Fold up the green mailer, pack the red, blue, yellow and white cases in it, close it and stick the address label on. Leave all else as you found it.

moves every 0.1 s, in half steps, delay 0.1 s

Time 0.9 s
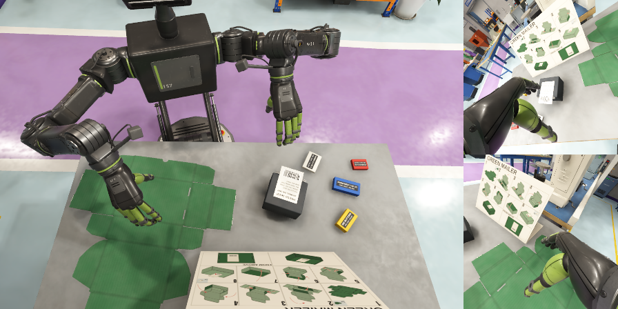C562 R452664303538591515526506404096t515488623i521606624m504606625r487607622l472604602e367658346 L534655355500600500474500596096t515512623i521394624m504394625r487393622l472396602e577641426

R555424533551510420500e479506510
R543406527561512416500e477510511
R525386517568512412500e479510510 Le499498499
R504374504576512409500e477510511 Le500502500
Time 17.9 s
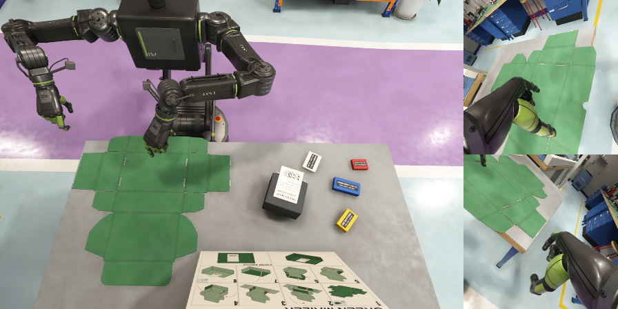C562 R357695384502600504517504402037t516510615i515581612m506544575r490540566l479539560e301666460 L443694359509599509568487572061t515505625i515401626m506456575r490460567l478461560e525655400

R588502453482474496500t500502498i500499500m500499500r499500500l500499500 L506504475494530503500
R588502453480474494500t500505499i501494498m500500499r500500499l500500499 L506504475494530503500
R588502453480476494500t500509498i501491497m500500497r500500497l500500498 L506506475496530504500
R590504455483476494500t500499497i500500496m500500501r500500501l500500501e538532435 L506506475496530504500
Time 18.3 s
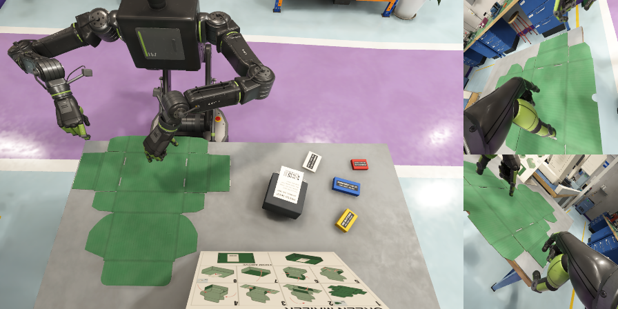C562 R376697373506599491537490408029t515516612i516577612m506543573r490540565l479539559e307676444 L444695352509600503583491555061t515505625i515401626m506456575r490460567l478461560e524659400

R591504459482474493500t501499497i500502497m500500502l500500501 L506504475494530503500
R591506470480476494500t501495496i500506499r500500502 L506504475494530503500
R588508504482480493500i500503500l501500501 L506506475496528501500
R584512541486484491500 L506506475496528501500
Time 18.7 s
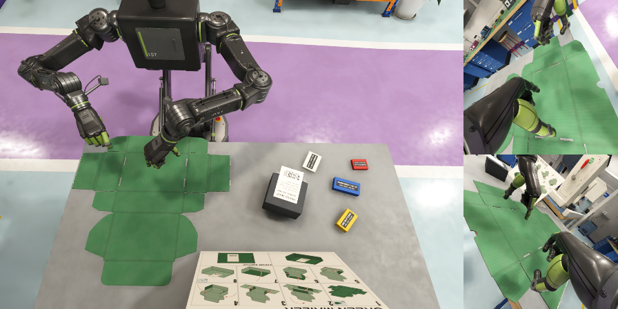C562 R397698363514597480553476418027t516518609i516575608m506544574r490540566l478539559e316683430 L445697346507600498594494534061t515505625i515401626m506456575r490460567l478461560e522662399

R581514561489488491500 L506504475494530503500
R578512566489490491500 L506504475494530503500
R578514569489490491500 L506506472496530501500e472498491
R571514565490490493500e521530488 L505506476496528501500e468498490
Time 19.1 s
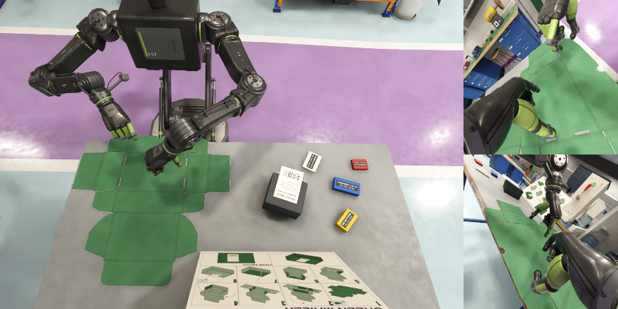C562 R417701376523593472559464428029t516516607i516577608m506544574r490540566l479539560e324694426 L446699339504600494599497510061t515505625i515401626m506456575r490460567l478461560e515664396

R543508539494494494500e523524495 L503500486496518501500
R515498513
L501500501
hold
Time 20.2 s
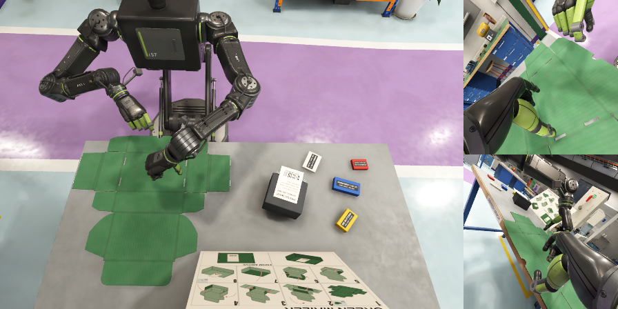C562 R425703382527591470560459431029t516516607i516577608m506544574r490540566l479539560e327697426 L446699336502600491600498499061t515505625i515401626m506456575r490460567l478461560e513665395

R510578490 L499564499
R503552489497500497500 L500542500
R499518473499502499500 L500520503
R501492458501506501500
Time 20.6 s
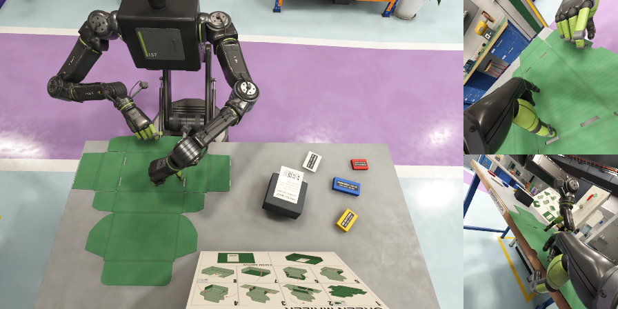C562 R427718379530589466559455433029t516516607i516577608m506544574r490540566l479539560e328706433 L446710336501600491600499499061t515505625i514401626m506456575r490460567l478461560e513671396

R499462462503514503500 Lt500492501i501508502m500500498r500500498l501500498
R496444476506524503500 Lt501485502i502515502m500500497r500500497l501500497
R495436477507530504500 Lt501481502i502518502m500500497r500500497
R495440472507528504500t499502499 Lt501481502i502519502m500500497r500500497l501500497
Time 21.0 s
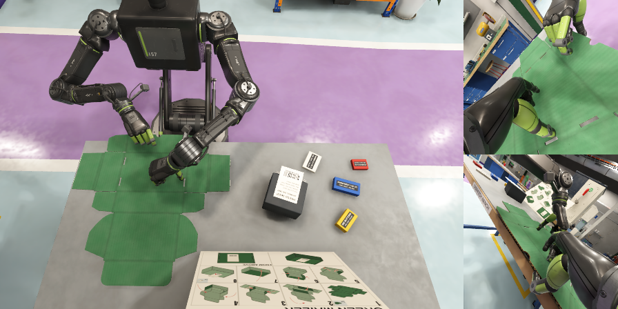C562 R426712372525590465552457426030t517515608i516577608m506544574r490540566l479539560e332705426 L446710336501600491600499499060t515504625i514402626m506456573r490460565l479461558e513671396

R496460479504518501500 Lt501485501i501516502m500500497r500500497
Rt498503498e507484485 Lt502490501i502512502m500500497r500500497l501500498
Rt498503498 Lt501493500i501509501m500500497r500500497l500500498
Rt498503498 Lt501495501i501507501m500500497l500500498
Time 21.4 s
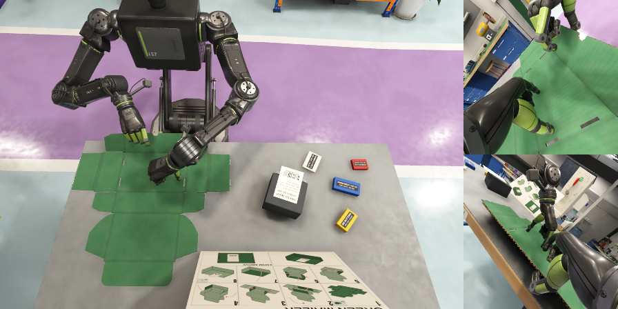C562 R425704368519592465542460418030t517515608i516577608m506544574r490540566l479539560e337702419 L445710336501600491600499499053t514499626i514406626m506456569r490460561l479461555e512671396

R501496499 Lt501496501i501506501m500500497r500499497l500500498
R501496499501500501500 Lt502498500i502504500m500500497l500499498
Lt502500500i502502501m500499498l500499499
R502494493501502501500 Lt502499500i502504501m500499500r499498500l500499500
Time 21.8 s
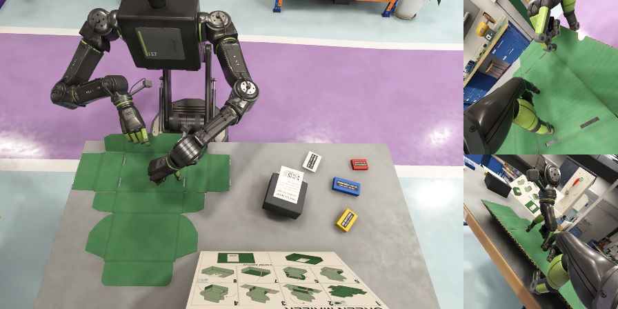C562 R425704368518592465542460418029t516517607i516577608m506544574r490540566l479539560e337701419 L445710336501600490600499499053t514499625i514405626m506456565r490459558l479460552e512671396

R499488465510512504500t499502498 Lt501500500i501502501r499499501
R495480438520522509500 Lt501502500i501501500m500500502l500500501
R495482429523526509500 Lt501503500i501500500m500501503r500501502l500500502
R497494433524528507500t499501499 Li502499500m500501503r500501503l500500503
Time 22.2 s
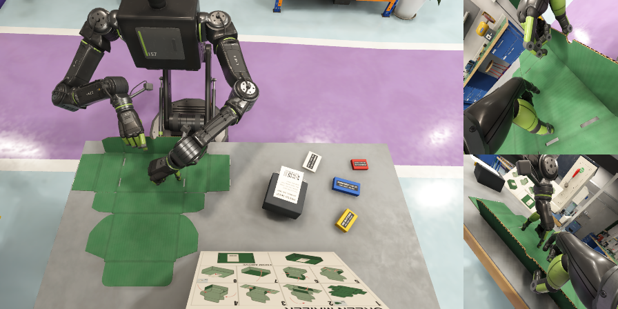C562 R425702362513595470536467413028t516517606i516577608m506544574r490540566l479539560e342698413 L445710335501600490600499499054t513499625i513405626m506455565r490458558l479460553e512671396

R494504433520532506500 Lt502504499m500501503
R490512432515536504500t499500499 Lt502502499i502501500r500500502
R488528433513538502500 Lt502500500i502503501r500499500l501500500
R489534446507532502500 Lt502501500i502502500m500499499r500500499l501500499
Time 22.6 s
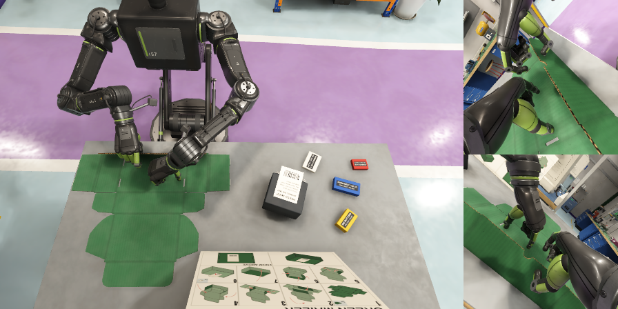C562 R422703346502599483511483402028t516517606i516577608m506544574r490540566l479539560e356693404 L445710335501600490600499499053t514499625i513404626m506457569r490459562l478460556e512671396

R497512489501506501500 Lt502502500i502501500
R504490527496482501500 Lt502503500m500499500
R506482550492470500500 Lt503503500i502500501m500500501r500500501l500500501
R505480559492466500500t500494504i499505505e454502519 Lt502503500m500501502r500500502
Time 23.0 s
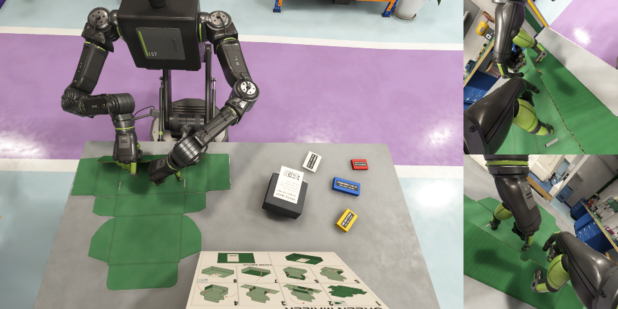C562 R422704344501599484509484402027t515519606i516577608m506544574r490540566l479539560e356693404 L445710335501600490600499500055t513499625i513404625m506456568r490459561l479460555e512671395

R492484566501466501500t499487515i498512517e452494519 Li502499500m500501502l500501502
R475484566513468504500t494484518i499512516 Lt502504500m500500502r500500502
R461472566513466504500t498490512 Lt502501500i502502500m500500501r500500501
R450458566508464503500t502497504 Lt502502500i502501501m500500499
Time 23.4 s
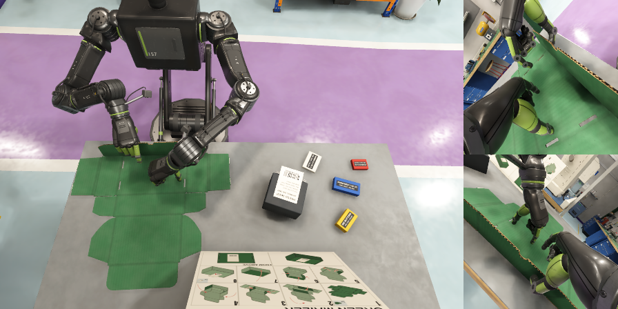C562 R420700357504599486532485406046t513506621i514590624m506544574r490540566l479539560e346692408 L445710335501600490600499499054t513500625i513404626m506457571r490459563l478461557e512671396

R437454564506464503500 Lm500500499r500500499
R426462561504464504500 Lt502503499i502500500
R414480553506470506500 Lt502500500i502502501
R407496545510474507500 Lt502495500i502507501m500500498r500500498l501499498
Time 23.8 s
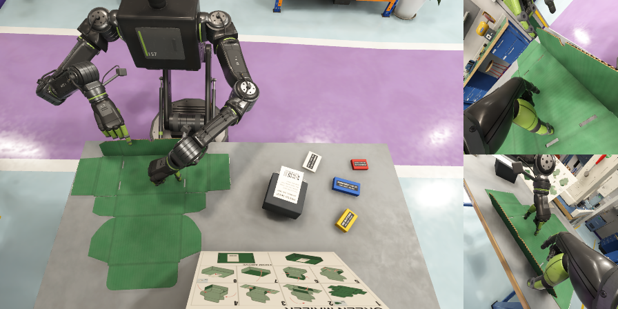C562 R407691371505600492555490417049t515503625i515591625m506544574r490540566l479539560e331688416 L445710335501600490600499499054t513500625i513404626m506456570r490459563l478461557e512671396

R405504543511476509500 Lt502497501i502506501m500500497r500500497
R409504538510480507500 Lt502498500i502504500m500500497l501499498
R446502525506488506500 Lt502500500i502502500r500499498l500499498
R483500511 Lt502501500i502501501r500499500l500500499
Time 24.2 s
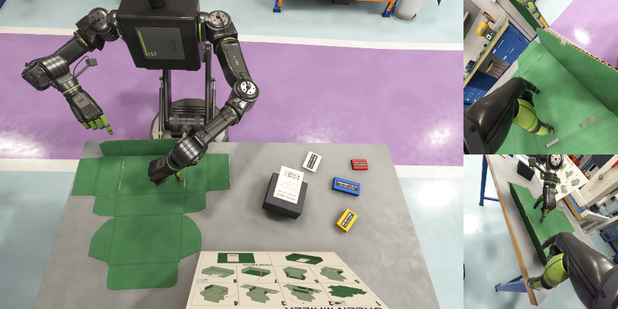C562 R386691380501600499568498427049t515503625i515591625m506544574r490540566l479539560e316685432 L445710335501600490600499499055t513500625i513405626m506456567r490459560l479460555e513671396

R501500501501498501500 Li502500501m500500501r500500501l500500501
Lt502502500m500500502r500501502l500501502
Li502499500m500500503r500501502
R501498501 Lt502503500m500500503r500500502l501501502
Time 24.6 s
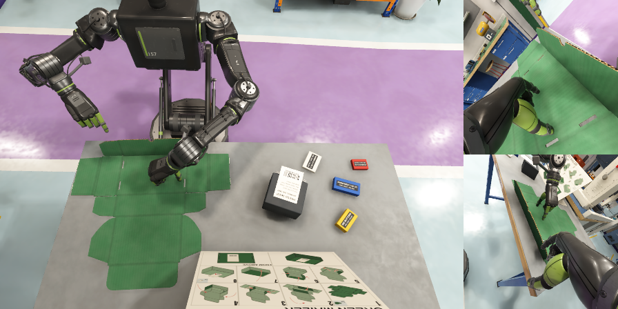C562 R384691381500600500570500429049t515503625i515591625m506544574r490540566l479539560e315684434 L445710335501600490600499499054t513500625i513404626m506456568r490459561l478460555e513671396

Lr500500502
R496514496500496500500 Lm500500502
R486542488500492500500 Lt502501500i502501500m500500501
R485564487500492500500 Lt502497500i502504501m500500499r500500499l500499499
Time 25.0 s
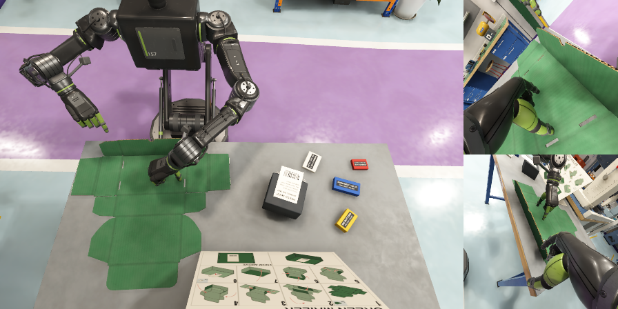C562 R383693381500600500571500430049t515503625i515591625m506544574r490540566l479539560e314684434 L445710335501600490600499499056t513501625i513404626m506457571r490459563l479461557e513671396

R492574491 Lt502496500i502505501m500500497r500500497l500499498
R500558477 Lt502498500i502504501m500500497
R505526442 Lt502499501i502502501m500500497r500499498l500500498
R512506415 Lt502500500i502501500m500500499l500500499
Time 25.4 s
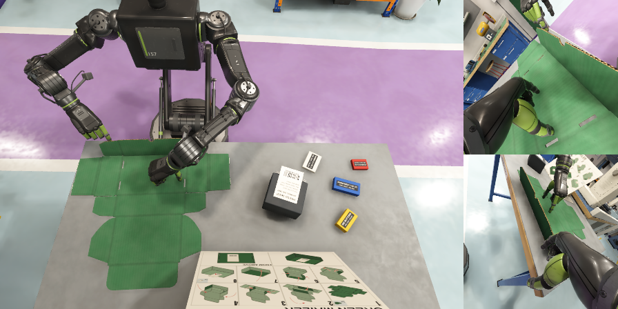C562 R381707376500600500574500432049t515503625i515591625m506544574r490540566l479539560e315691437 L445710335501600490600499499056t513501625i513404626m506456569r490459561l479460555e513671396

R525500411 Lt502501500i502500500m500500501r500500501l500500501
R541498421 Lt502499500i502502500
R560498436 Lt502500500i502501500
R576498460 Lt502501500i502500500m500500501
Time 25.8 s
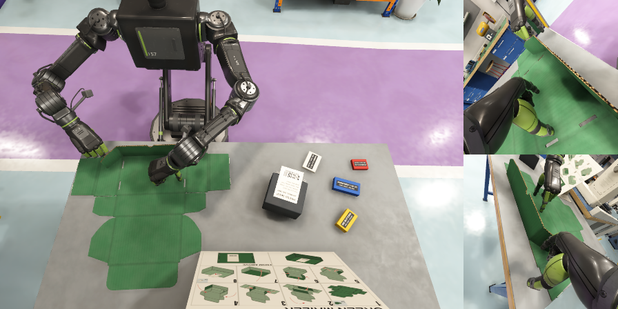C562 R386708359500600500574500432048t515503625i515589626m506544574r490540566l479539560e324692426 L445710335501600490600499499056t513502625i513404625m506457569r490459561l478460555e513671396

R585498495 Lm500500501r500500501l501500501
R577498531i500502500 Lt502501500i502499501m500500502r500500502
R560498562
R526500541 Lt502502500l500501501
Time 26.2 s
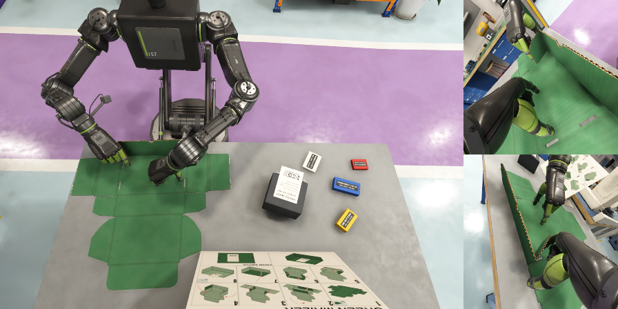C562 R403708357500600500574500432049t515503625i515590626m506544574r490540566l479539560e334694417 L445710335501600491600499499056t513501625i513404625m506457570r490459562l479460556e513671396

R485502479 Lm500500501
R448502444i501500499 Lr500501501l500500501
R426496452 Lm500500501l500500501
R417484461i500499500 L501504504503494497500t502494501i502507501
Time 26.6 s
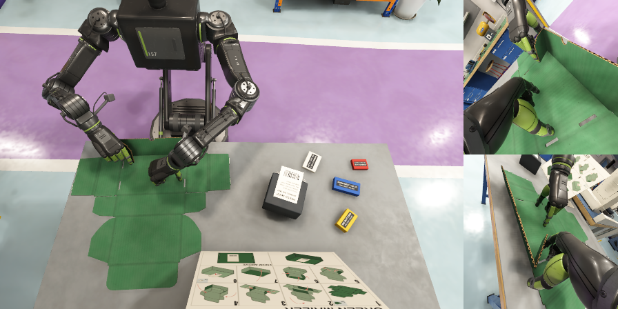C562 R401708356500600500574500432050t515503625i515592625m506544574r490540566l479539560e334694417 L445710335501600490600499499056t513502625i513404626m506457572r491459563l479461557e513671396

R423472458 L499478504501484499500t502483501i502518501m500500498r499499498l500500499
R443468444497500497500t500503497i500491491 L496460504501476501500t502472500i503529500m500500497r500500497l501500497
R464474429493500493500t500508490i501487482 L494458503501468504500t501475498i502524498m500500497r500500497e517476503
R484486418489500489500t500512483i501490484 L494470503501464504500t501480496i502518496m500500497r500500497l501499498e518480504
